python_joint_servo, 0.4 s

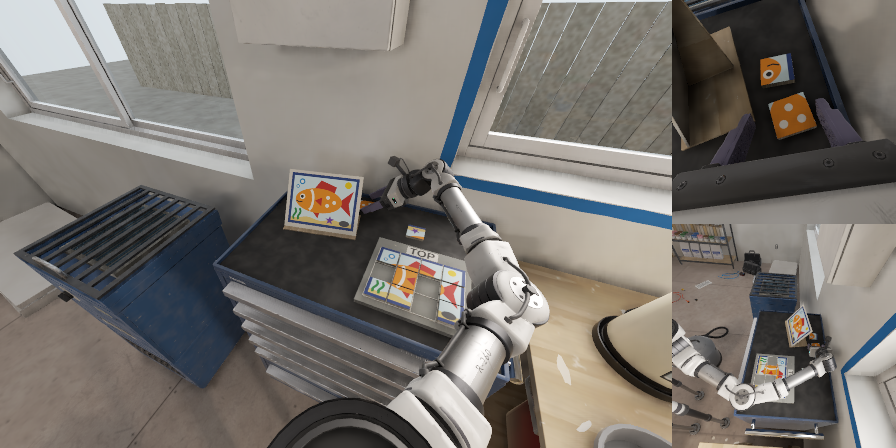R joints 47 80 -77 64 -60 72 -64, 909 -17 990, 21 75 -63, 96 -28 -1, 74. Torso joints 669. Base. Camera 253 11 1468, 74 9 -66, 13 -99 0
arm.servo_j([0.828, 1.402, -1.347, 1.114, -1.041, 1.255, -1.116])
arm.gripper.move(0.074)
torso.move(0.669)
base.move(0.000, 0.000, 0.000)

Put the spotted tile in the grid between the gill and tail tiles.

arm.servo_j([0.827, 1.392, -1.352, 1.111, -1.045, 1.250, -1.124])
